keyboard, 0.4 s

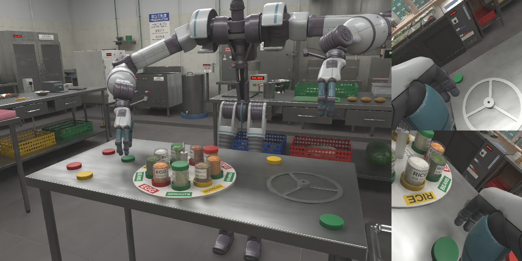R -305 385 1221, 0 100 -1, 1 -1 -100, 82, tips 21 7 153, 30 109 155, 6 109 155. L 429 198 1000, 0 100 -1, 37 1 93, 75, tips 21 -10 153, 30 -106 155, 6 -106 155. Base. Camera 445, -1 25 97, 100 3 0

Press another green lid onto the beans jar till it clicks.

R> d2 f14 x10 thumb 0 5 0 index 0 -5 0 middle 0 -5 0
